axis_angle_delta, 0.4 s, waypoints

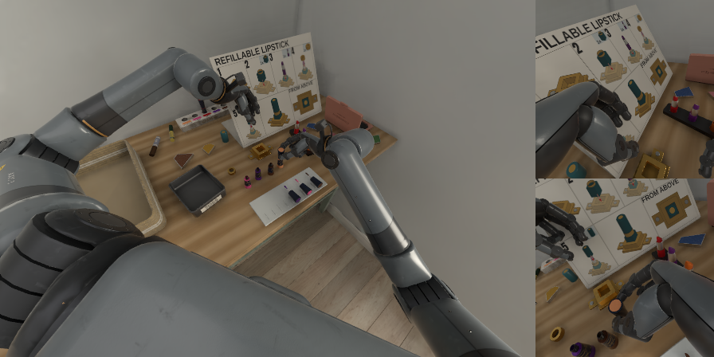R 521 131 65, -34 73 -59, 94 26 -22, 12, tips 16 27 123, 25 66 125, 6 45 65, -14 43 57. L 578 259 135, 14 -41 -90, -96 -28 -3, 33, tips 17 -22 123, 26 -72 124, 6 -71 124, -13 -40 66. Base. Head 22 54. Camera 118 27 491, 55 22 -81, 37 -93 0

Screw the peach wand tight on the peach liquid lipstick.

right position: -0.1 0.1 -1.8; rotation: -0.53 -0.85 0.02 1.5; gripper: 1.7; thumb: 0.0 -0.4 0.0; index: 0.0 0.3 0.0; middle: 0.0 -0.1 0.9; ring: 0.0 -0.2 0.8
left position: 0.0 0.0 0.0; gripper: 3.3; thumb: 0.0 0.0 0.0; index: 0.0 0.1 0.0; middle: 0.0 0.0 0.0; ring: 0.0 0.0 0.0
base: 0.0 0.0 0.0
head: 0.1 0.0
